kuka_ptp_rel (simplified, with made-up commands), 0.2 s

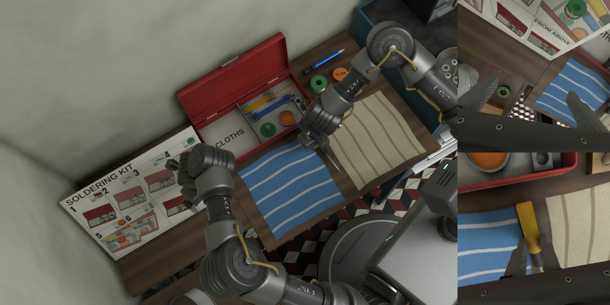R joints 118 2 -124 107 -58 21 25, 467 -80 35, -3 -10 -99, -26 -96 11, 21. L joints 134 23 -131 85 -74 42 143, 568 280 224, 0 0 -100, 0 -100 0, 110. Torso joints 656. Base. Camera 205 370 1428, 31 -16 -94, -74 -66 -13

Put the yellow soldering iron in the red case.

R: PTP_REL {A1 3.19, A2 -0.83, A3 -0.59, A4 -3.69, A5 -0.91, A6 3.85, A7 -9.96}
R: GRIP(13.0)
L: PTP_REL {A1 -0.08, A2 -0.09, A3 -0.10, A4 -0.24, A5 0.01, A6 0.09, A7 -0.17}
